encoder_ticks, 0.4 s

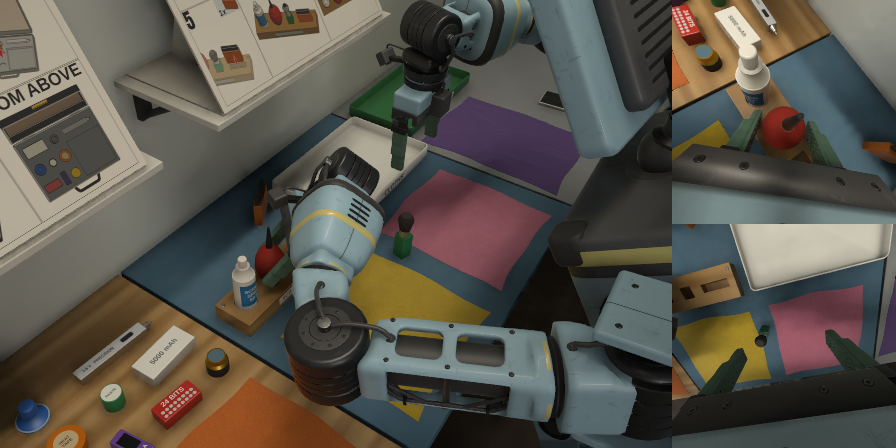R joints 142 21 -88 90 -74 98 -109, 514 -65 973, 0 0 -100, 0 -100 0, 110. L joints 116 29 -82 96 46 -106 -75, 625 205 843, 44 43 -79, 71 -71 1, 61. Torso joints 296. Base. Camera 152 754 1574, 40 -63 -66, -83 -55 3
3659,2285,1051,3076,1212,3167,810,110,3362,2374,1110,3141,2574,839,1194,61,296,0,0,2048

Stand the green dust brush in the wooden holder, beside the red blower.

3660,2298,1048,3093,1215,3165,852,102,3378,2370,1101,3148,2590,832,1206,61,296,0,0,2048
